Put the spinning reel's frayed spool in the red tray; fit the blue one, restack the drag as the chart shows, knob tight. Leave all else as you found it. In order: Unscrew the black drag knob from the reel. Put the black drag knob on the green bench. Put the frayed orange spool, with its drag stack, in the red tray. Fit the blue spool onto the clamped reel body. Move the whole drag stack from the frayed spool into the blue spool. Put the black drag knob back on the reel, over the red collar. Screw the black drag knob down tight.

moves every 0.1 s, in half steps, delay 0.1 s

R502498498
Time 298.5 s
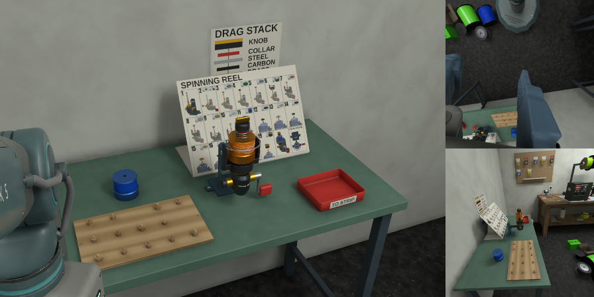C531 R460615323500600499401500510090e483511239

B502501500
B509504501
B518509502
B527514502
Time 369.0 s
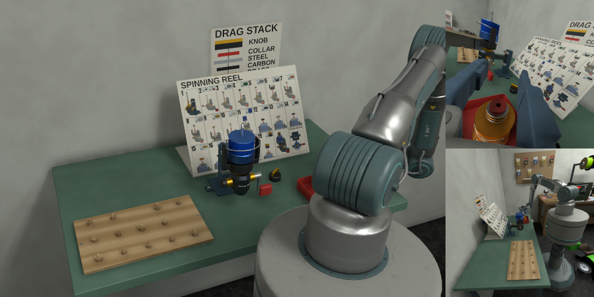C531 R579672537403500523523500597057e621582495

hold
R497516497500500500495
R497532497
R497544497
R498542498
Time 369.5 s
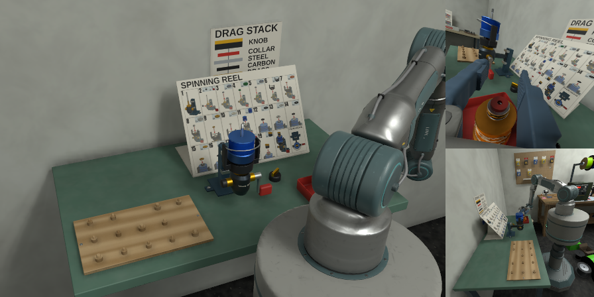C531 R579676537403500523523500597052e622587497

R497538497
R497530497500500498495
R497520495
R496512493500500500496
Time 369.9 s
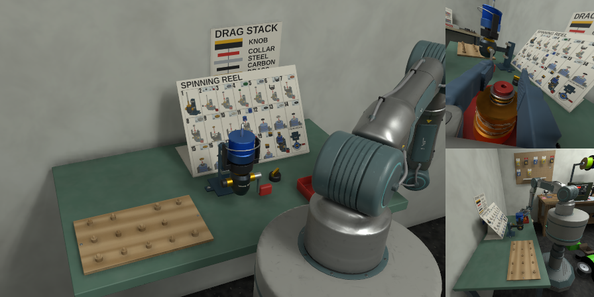C531 R578684537403500523523500597047e623593498

R498506492
R499502494
hold
R497498497500500500486
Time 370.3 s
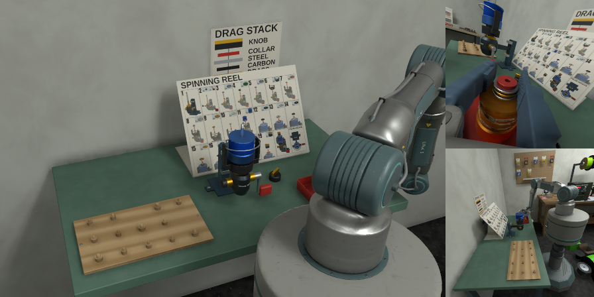C531 R578685536403500523523500597043e623595497

hold
hold
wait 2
R498494498
R498490498
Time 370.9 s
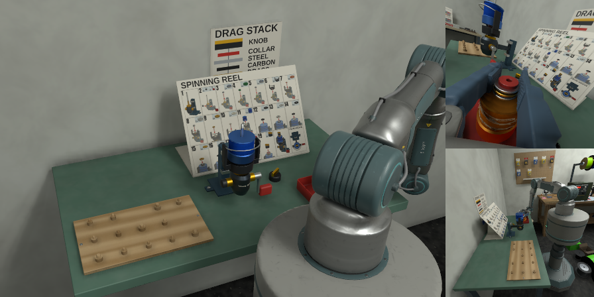C531 R578685536403500523523500597034e623594497

R498484498
R497478497
R499470496
R500466498
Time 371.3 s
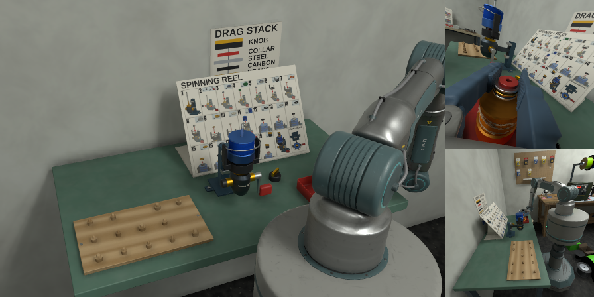C531 R578681535403500523523500597034e623591497

R500466498
R498470498
R498480498
hold
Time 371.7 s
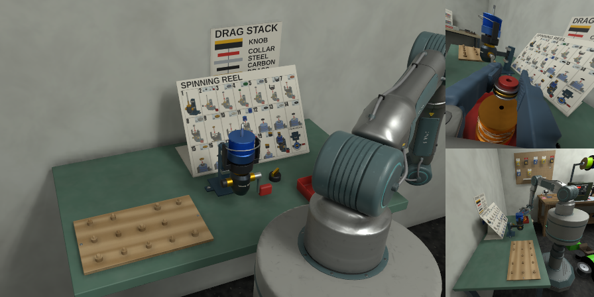C531 R578676536403500523523500597034e622586496

hold
hold
R493474495
R484452493
R460434488
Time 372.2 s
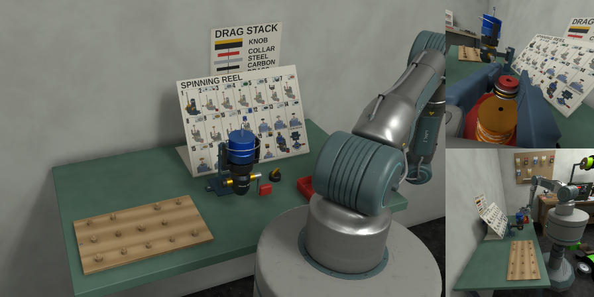C531 R578673535403499523523500597034e621582495

R437432483
R418428480
R411424477
R408422476
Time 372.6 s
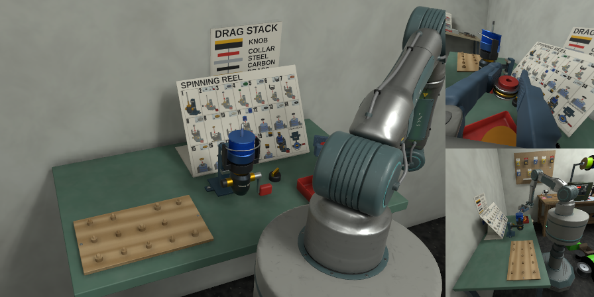C531 R565660533403500523523500597034e611566495

R408422476
R409422477
R409422477
R409422477
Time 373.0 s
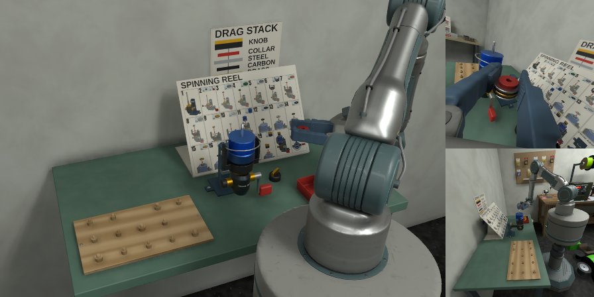C531 R547645529403500523523500597034e597551492

R408422476
R408426476
R406432474
R402452475
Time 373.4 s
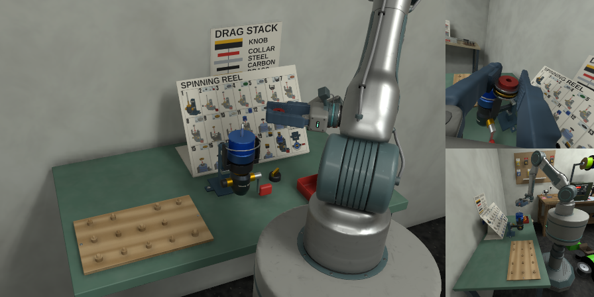C531 R529630524403500523523500597034e582537484

R404474476
R424502482
R452518486
R480518492
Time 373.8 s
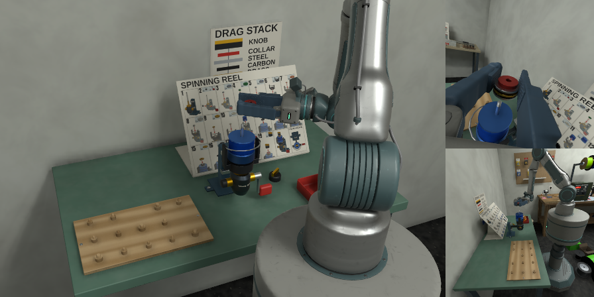C531 R511627521403500523523500597034e571535485

hold
hold
hold
hold
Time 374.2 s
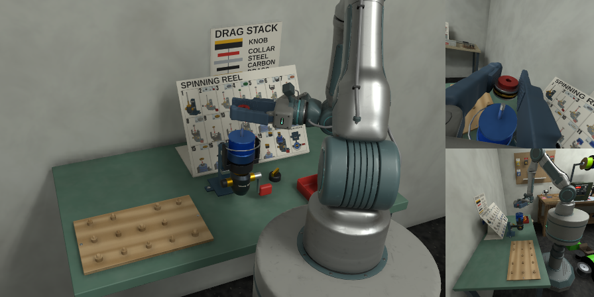C531 R510629520403500523523500597034e571536486

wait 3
R502498498
hold
hold
R500498498
hold
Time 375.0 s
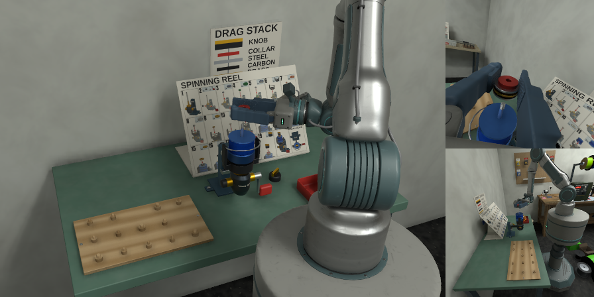C531 R510629520403500523523500597034e571536486

R498500498
R496504501
R496508501
R496508501
R500508498
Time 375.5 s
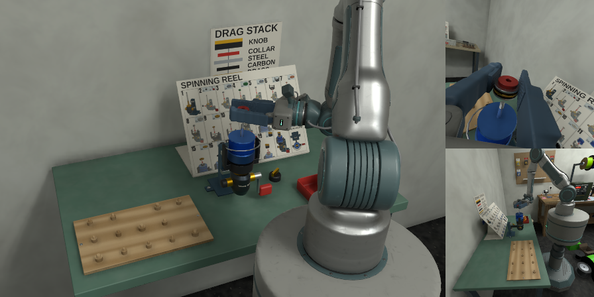C531 R510630521403500523523500597034e570537487

R500508498
R502510498
R500510498
R500510498
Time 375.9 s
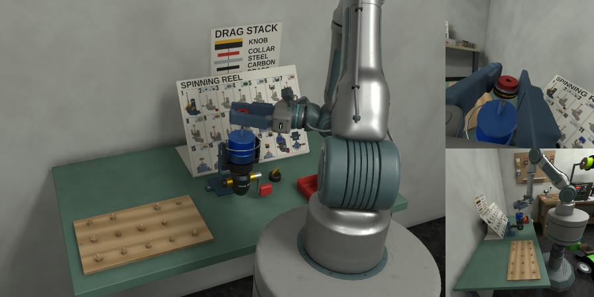C531 R510633521403500523523500597034e571539489

R500510498
R499510496
R499510496
R500508498
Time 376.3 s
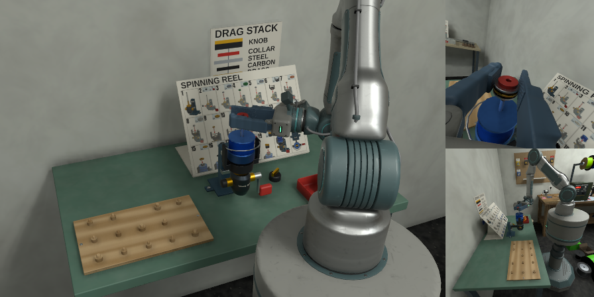C531 R510635521403500523523500597034e571541491

R500508498
R500510498
R500510498
R500510498
